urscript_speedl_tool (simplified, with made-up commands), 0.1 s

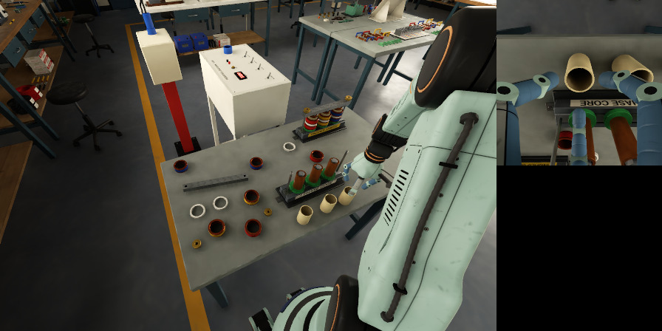R 380 605 424, -1 100 0, -100 0 10, 54, tips 0 -35 146, 30 17 146, -31 17 146. Base. Camera 709, 0 76 65, 100 0 0

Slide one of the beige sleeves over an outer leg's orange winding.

speedl(in_tool([0.003, 0.006, 0.163, 0.00, 0.00, 0.00]), a=5)
rq_move(157)
set_thumb([0.000, 0.000, 0.000])
set_index([0.000, 0.000, 0.000])
set_middle([0.000, 0.000, 0.000])
set_base([0.000, 0.000, 0.00])
